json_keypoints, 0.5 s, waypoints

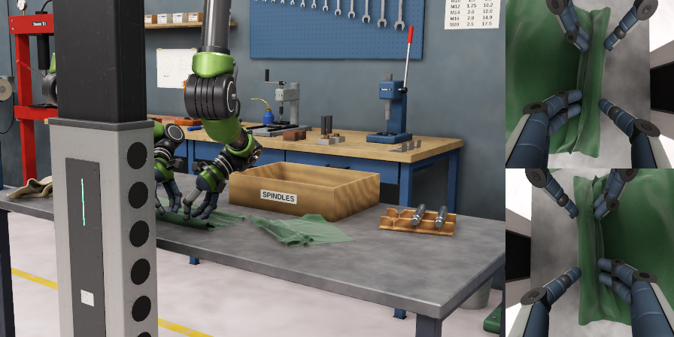R 147 -51 31, -19 42 -89, 98 0 -21, 24, tips 0 -21 146, 12 20 146, -12 20 147. L 150 51 31, -19 -42 -89, -98 0 20, 24, tips 0 21 145, 12 -19 147, -12 -20 147. Base. Camera -1112 -1195 458, 79 59 -17, 60 -80 0
{"right": {"points": [170.0, -101.9, 137.0, 126.0, -51.0, 35.3, 168.6, -50.9, 26.3], "thumb": [0.0, -20.9, 146.1], "index": [11.5, 19.7, 146.4], "middle": [-11.5, 19.7, 146.6]}, "left": {"points": [172.3, 101.5, 137.2, 128.6, 50.8, 35.2, 171.3, 50.8, 26.3], "thumb": [0.0, 21.2, 145.5], "index": [11.5, -19.5, 146.6], "middle": [-11.5, -19.6, 146.8]}, "base": [0.0, 0.0, 0.000]}

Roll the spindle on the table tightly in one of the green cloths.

{"right": {"points": [177.6, -101.9, 143.2, 140.9, -51.5, 38.5, 183.2, -51.4, 32.4], "thumb": [0.0, -20.1, 145.0], "index": [11.5, 19.8, 146.4], "middle": [-11.5, 19.5, 146.5]}, "left": {"points": [180.8, 101.6, 142.9, 144.1, 50.6, 38.4, 186.8, 50.5, 32.4], "thumb": [0.0, 20.8, 145.4], "index": [11.5, -19.5, 146.7], "middle": [-11.5, -19.4, 146.8]}}
